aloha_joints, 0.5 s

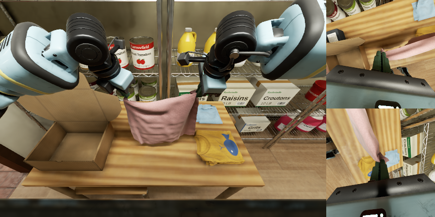R joints 121 37 -94 114 -93 82 -13, 458 -125 1174, 39 6 -92, 92 0 39, 2. L joints 98 36 -67 115 75 -101 44, 458 133 1172, 40 -7 -92, -47 -87 -14, 2. Torso joints 509. Base. Head 0 44. Camera 106 0 1438, 72 0 -69, 0 -100 0
[1.706, 0.628, -1.176, 2.010, 1.313, -1.759, 0.775, 0.02, 2.108, 0.650, -1.649, 1.990, -1.616, 1.432, -0.227, 0.02, 0.509, 0.000, 0.000, 0.000, 0.001, 0.768]

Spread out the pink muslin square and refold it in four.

[1.681, 0.596, -1.156, 1.932, 1.256, -1.768, 1.071, 0.05, 2.091, 0.637, -1.652, 1.920, -1.645, 1.414, -0.279, 0.05, 0.509, 0.000, 0.000, 0.000, 0.001, 0.767]
